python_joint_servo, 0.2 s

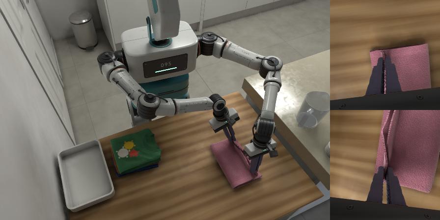R joints 89 -18 -103 74 -104 59 94, 417 253 855, 25 34 -91, 10 -94 -32, 8. L joints 89 44 -99 80 -95 70 44, 594 278 854, 21 -4 -98, 11 -99 6, 4. Torso joints 337. Base. Camera 1001 -236 1952, -61 16 -78, 28 96 -2
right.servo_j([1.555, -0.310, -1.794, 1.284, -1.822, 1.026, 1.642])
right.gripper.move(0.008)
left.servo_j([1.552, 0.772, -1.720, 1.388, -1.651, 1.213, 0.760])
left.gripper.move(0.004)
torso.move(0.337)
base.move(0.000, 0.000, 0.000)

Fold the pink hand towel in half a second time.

right.servo_j([1.535, -0.287, -1.812, 1.327, -1.887, 0.968, 1.710])
left.servo_j([1.520, 0.797, -1.710, 1.379, -1.639, 1.167, 0.726])
left.gripper.move(0.002)
